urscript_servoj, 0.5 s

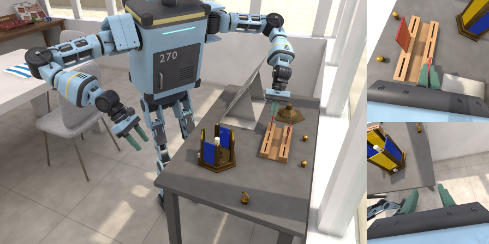R joints 36 89 -50 127 -113 34 8, 382 -346 175, 47 35 -81, 59 -81 -1, 50. L joints 95 67 -116 102 -81 27 -31, 462 312 110, 32 -46 -83, -82 -58 0, 4. Torso joints 497. Base. Camera 1179 -611 806, -72 42 -55, 52 85 -4
servoj([0.6243, 1.5506, -0.8765, 2.2186, -1.9665, 0.5927, 0.1418]) # right
rq_move(140) # right
servoj([1.6579, 1.1683, -2.0229, 1.7791, -1.4095, 0.4717, -0.5482]) # left
rq_move(247) # left
set_torso([0.497])
set_base([0.000, 0.000, 0.0000])

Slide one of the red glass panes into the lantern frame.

servoj([0.6241, 1.5503, -0.8767, 2.2175, -1.9653, 0.5924, 0.1403]) # right
servoj([1.7400, 1.2121, -1.9855, 1.8577, -1.4198, 0.5837, -0.5076]) # left
rq_move(254) # left
set_base([0.000, 0.000, -0.0002])
